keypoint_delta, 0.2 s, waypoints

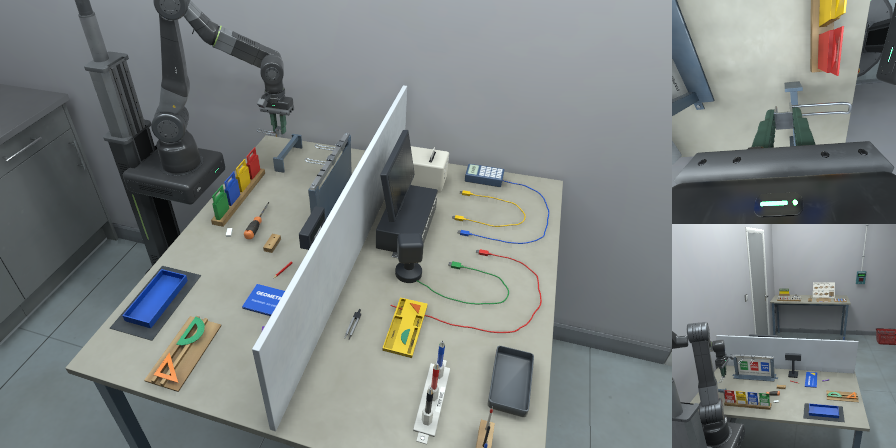R -241 973 1711, 0 100 0, -94 0 34, 22. Base. Camera 1162, -3 64 77, 100 4 0

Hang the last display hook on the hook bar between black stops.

R512479454480501506521501491 B500500500
